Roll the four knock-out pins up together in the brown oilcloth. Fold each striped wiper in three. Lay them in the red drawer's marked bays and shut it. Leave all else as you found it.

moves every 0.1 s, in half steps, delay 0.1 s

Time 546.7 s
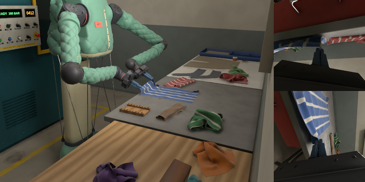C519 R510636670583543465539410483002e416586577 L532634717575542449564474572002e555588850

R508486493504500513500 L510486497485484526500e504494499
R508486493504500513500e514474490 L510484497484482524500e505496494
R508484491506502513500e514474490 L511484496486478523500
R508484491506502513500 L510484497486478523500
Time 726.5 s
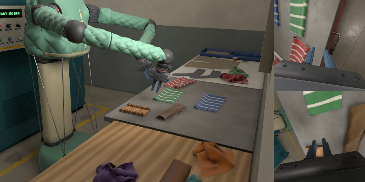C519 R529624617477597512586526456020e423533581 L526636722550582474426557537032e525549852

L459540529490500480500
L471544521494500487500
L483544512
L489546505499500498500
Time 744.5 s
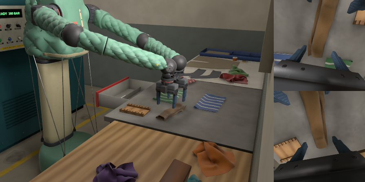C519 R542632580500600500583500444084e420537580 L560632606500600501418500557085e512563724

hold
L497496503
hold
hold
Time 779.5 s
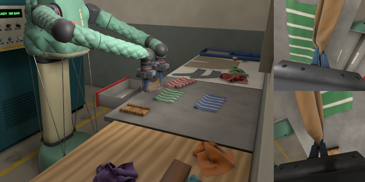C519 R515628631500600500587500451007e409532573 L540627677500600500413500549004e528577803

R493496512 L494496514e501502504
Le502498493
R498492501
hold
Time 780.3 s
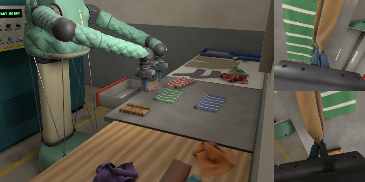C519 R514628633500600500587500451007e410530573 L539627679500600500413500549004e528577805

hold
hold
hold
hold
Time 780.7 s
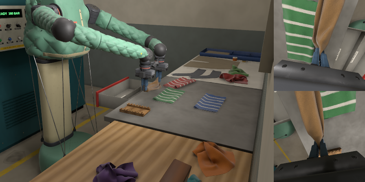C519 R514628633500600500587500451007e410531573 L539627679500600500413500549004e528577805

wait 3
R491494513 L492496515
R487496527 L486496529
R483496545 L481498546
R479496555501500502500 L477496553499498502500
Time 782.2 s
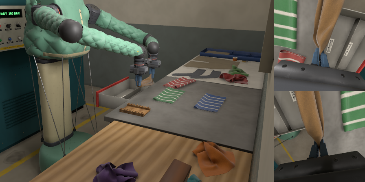C519 R503629662498600501588502453007e418533578 L528629708499600500412499548004e523576834

R475498556502500501500 L473498556
R476498558 L474498558502500501500
R475500556501498502500e530512524 L473500556
R473504556501498502500e530512524 L473504556501498504500
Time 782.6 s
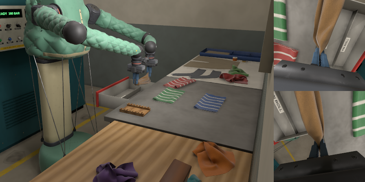C519 R499630674497600501588503453007e423535582 L523629720498600501412498547004e519574846

R475508554e529518525 L473508556501498504500
R473512554503500503500e529522527 L471510557
R471512555 L471512555501500502500
R472514552 L470514553501500504500
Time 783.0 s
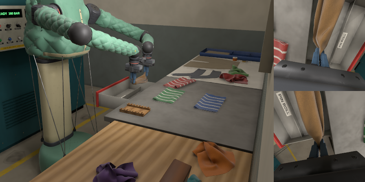C519 R494632685496600502588505453007e428538586 L518632732496600502412496546004e515572857

R472516552501498502500 L472514552503500503500
R472516552501498504500 L471516555503500503500
R471516555503500503500 L471514555501498504500
R472514552503500503500 L472514552501498504500
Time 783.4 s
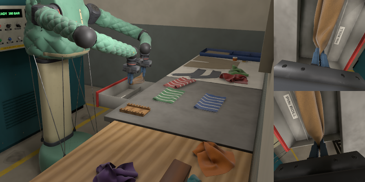C519 R489637696494600503588507454007e432543591 L512636743494600503412493546004e510569867

R472514552 L472514552e481480539
R472516552e528522531 L472514552501500504500e480478537
R472518551502500501500e526524532 L472516551501500504500e480482536
R472518551503500503500 L470520551
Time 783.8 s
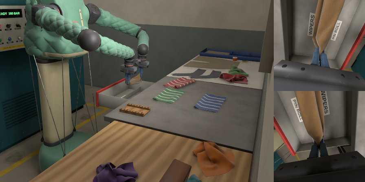C519 R483641708492600504589509454007e438547597 L507641754491600504412491546004e505564876

R471520540 L469522543502500501500
R469522537501500504500 L469522537503500503500
R469526528 L469524528
R472528523503500503500 L470526524501500504500
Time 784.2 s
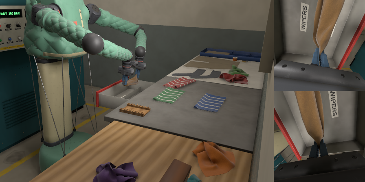C519 R479646715490599505588511454007e440552600 L502645762490599505412489546004e502563881

R469528522 L470528524501500504500
R469528522502500501500 L472528523
R472526523501500502500 L471528521501500504500
R470530524501500504500e508524520 L469528522
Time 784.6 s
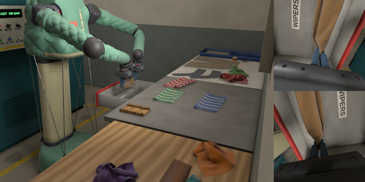C519 R473652720488599506588513454007e440558603 L496652767488599506412487546004e499563884

R469530522e506526519 L469528522501500504500
R469528522502500501500e501530516 L469528522
R469528522503500503500e501530516 L471528521503500503500
R472526519e501528518 L471526521
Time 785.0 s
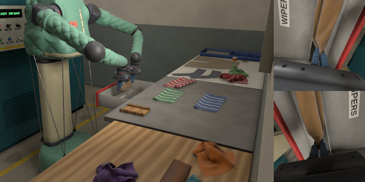C519 R466660725486599507588516455007e441565607 L490660772485599507412484545004e496563887

R476522516 L476522518
R483512512501500502500 L483512512
R491504505 L491502505501500502500
hold
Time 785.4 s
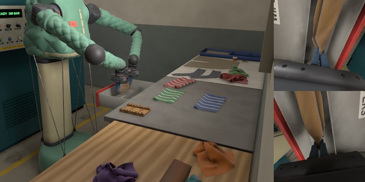C519 R463664728484598507587517455007e441568609 L487664775485599508412483545004e495564888

hold
hold
hold
hold
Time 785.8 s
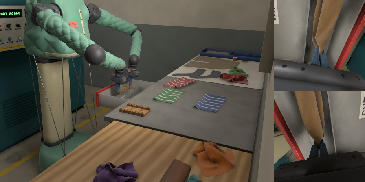C519 R463664728484598507587517455007e441568609 L487664775484598508413482545004e495564888

L498496499
R498496499 L497496497
hold
hold
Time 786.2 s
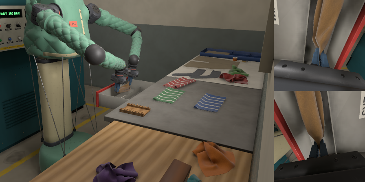C519 R463664728484598507587517455007e441568609 L487664774484598508413482545004e495564887

hold
R498502499 L496502499
R496510499502500501500 L496510499501500502500
R495518497 L495518497
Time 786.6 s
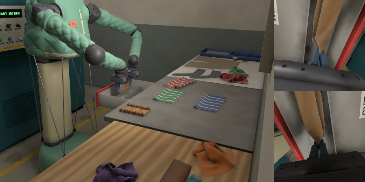C519 R463665728484598507587518455007e441569609 L486664774484598508413482545004e495564887

R494522495503500503500 L494520495501500504500
R493524496 L494524495501500504500
R493526496501500504500 L495524497503500503500
R495524497501500504500 L493524498503500503500
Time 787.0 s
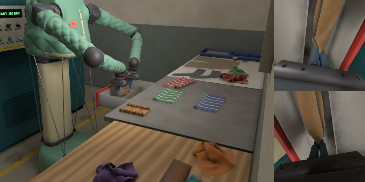C519 R462670727482598509587520455007e439572609 L486670774482598509413480545004e495568885

R493522498503500503500 L491522499501500504500
R492520500503500503500 L492520500501500504500
R490518501503500503500 L490516501501500504500
R490514501501500504500 L490516501501498504500
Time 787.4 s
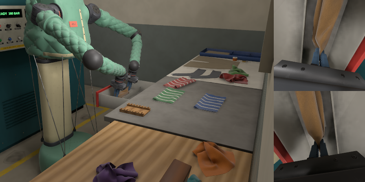C519 R461676727479597511586524456007e437576610 L484676774479597510414477545004e495572883

R490514501501500504500 L490514501501498504500
R490516501503500503500e500510508 L490514503503500503500
R490516501503500503500 L490514503503500503500
R492510500 L492510500501500504500
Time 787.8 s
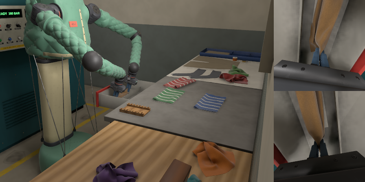C519 R459680727476596512586526456007e437578610 L483679774477597512414474544004e495573882

R492504502 L494506500
R496500501
hold
hold
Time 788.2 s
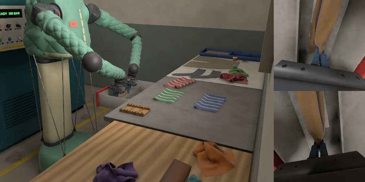C519 R459681728476596512586527456007e436579610 L482681774475596512414473544004e495574882

hold
R498498501 L498498501
R496500501 L496500501
R496502501 L496502501
R496506499 L496504501
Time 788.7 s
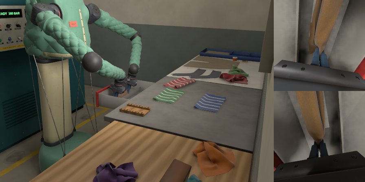C519 R459682728476596512586527456007e436580611 L482681775476596512414473544004e495575882

R496506499 L496506501
R496506501 L496506499
R496508501 L496506499
R496508501 L494508502
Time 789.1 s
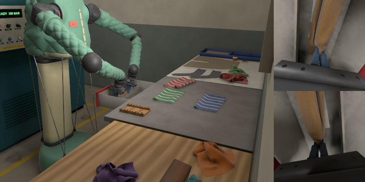C519 R458683728476596512586527456007e436580611 L482683775475596512414473544004e494575882

R498496499 L498494499
hold
hold
L498498501
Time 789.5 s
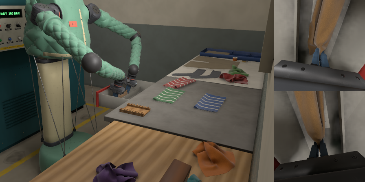C519 R458683728476596512586527456007e436580611 L482683774475596512414473544004e494575882

hold
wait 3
L498496499
R498498501501500502504 L498496499502500499510
R498496501 L498496499502500499506
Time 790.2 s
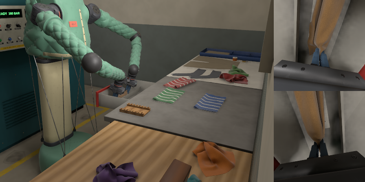C519 R458683728476596512586527456007e436580611 L482683775475596512414473544004e494575882

R499496498500500500506 L498496501502500499513
R499496498 L498494501
R498494501500500500507 L498494499500500500513
L498494499
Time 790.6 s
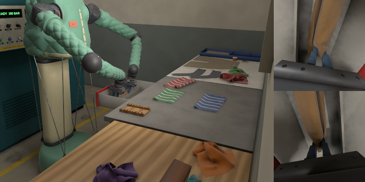C519 R458682728475596512585528456017e436580611 L482682775476596513414473544017e495576881

R498494501500500500506 L498492499500500500507
R499492498 L498492499
R499490498499500498507 L498492499499500498506
R499490498499500496500 L499490498
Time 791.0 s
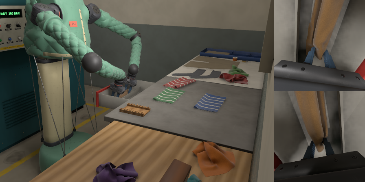C519 R459681728475596512585528456037e436580611 L482681774476596512414473544036e495575882

R498490499499500496506 L500490500499500498507
R498490499 L500490500499500496500
R499490498499500498503 L499488498499500496503
R499484498499500496500 L499482498499500496500
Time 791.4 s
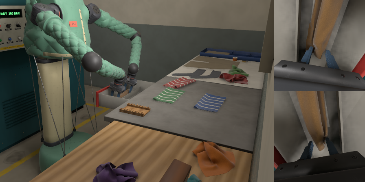C519 R459680728477597512586526456043e436579610 L482680774477597512414474544043e494574882

R499476498496500495500 L499476498498500494500
R501468498496500493500 L499468498496500495500
R502462499496500493500 L501462498496500493500
R503456497498500492500 L503456497498500492500
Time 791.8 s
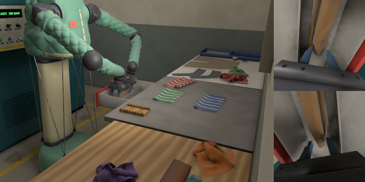C519 R459675727481598509587521455046e437575609 L482675774481598510413478544046e494571885

R503454495498500492497e513468496 L503454495498500492497
R505452490495500491500e513464494 L506452492495502491500
R510448491495500489497 L510448491495500489495
R511448488495500489500 L511446488495500489500
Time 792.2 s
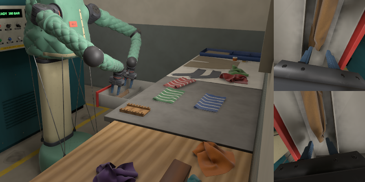C519 R461665726487599507588515455041e439568607 L484665773487599507412485546041e494566887

R509450489495500491500 L510450486495500491500
R507460489496500493500 L507460489498500492500
R505472494 L505472494498500494500
R503484497 L501484498
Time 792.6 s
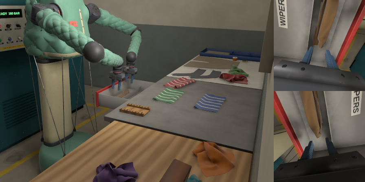C519 R463657724492600504589509454041e440564606 L486657771493600504411491546041e494564888

R499492498499500498500 L499492498
hold
hold
R510488491499498498497 L509488489499500498497
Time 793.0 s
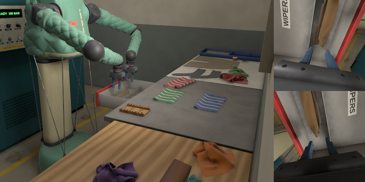C519 R463655724494600503589507454041e440562605 L486655770494600504411493546041e494563888

R523476478496498495494 L522476476496500495495
R537462465496500493500e504458484 L536462462495500491500
R546456459495500491500 L543456455495500489497
R553450454495500489500 L547450450495500489500
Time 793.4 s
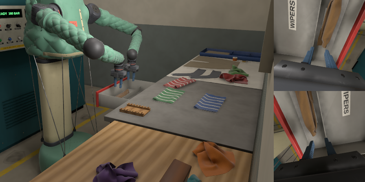C519 R468652720496600501589504455035e440558603 L491651766497600502411497546036e496563886

R553450454494500487495 L547450450495500489497
R552450452494500487500 L549450449496498489500e529508464
R552454452495500489497 L549454447495498489497e530506461
R556462445 L553462440
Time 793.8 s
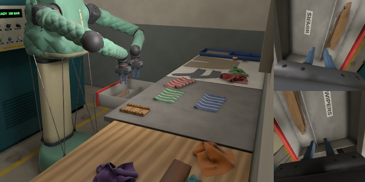C519 R479642711504600498589495455030e439548598 L501642756504600498411505545030e501565881

R558472442499500498497e488466481 L555472435499500498497
R561476439 L556476430
R561478439500500500497 L556478430500500500497
R561480439501500502500 L556478430500500500500
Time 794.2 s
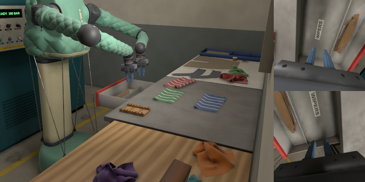C519 R493635697507600496589492455021e435539592 L514635741507600497411507545021e510570866

R559478440500500500497 L555478433500500500497
R559480440500500500500e493482490 L553480434
R559484440 L554482431500500500500
R559492440502500501500 L557490432
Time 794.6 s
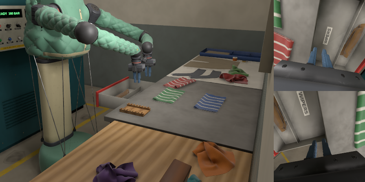C519 R506632685506600497589493455018e433535590 L526632727506600497411507545018e516574852

R560498437502500501497 L558498430502500501500
R558504438501500504500e504510505 L556506430503500503500
R558506438e509510510 L558506430501500504496
R559506440501500502500e509510510 L559506432501500502500
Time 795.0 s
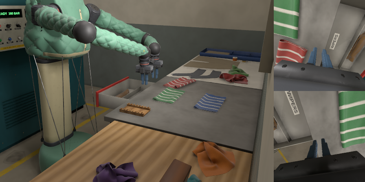C519 R519632672503600498589496455015e432535589 L539632712504600499411504545018e521577836

R557508441502500501500e512516513 L555506435501500502495
R557504441502500501500e515518516 L555504433501500502500
R557506441501500504497e516520518 L557506432501500502500
R555512441e525522526 L555510433502500501500
